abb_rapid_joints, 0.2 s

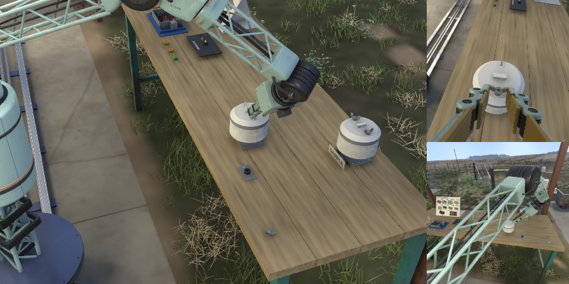R joints 71 62 64 34 82 44, 493 -774 174, 41 52 -75, 78 -62 0, 32. Torso joints 170. Base. Camera -789 -1374 1201, 66 40 -63, 52 -85 1
MoveAbsJ [71.1,61.9,63.6,34.2,81.8,43.9], vmax, fine, tool0;
g_MoveTo 32.4;
Set_torso [169.6];
Set_base [0.0,0.0,0.0];

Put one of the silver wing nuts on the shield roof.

MoveAbsJ [71.4,63.4,62.7,37.0,84.2,42.9], vmax, fine, tool0;
g_MoveTo 0.0;
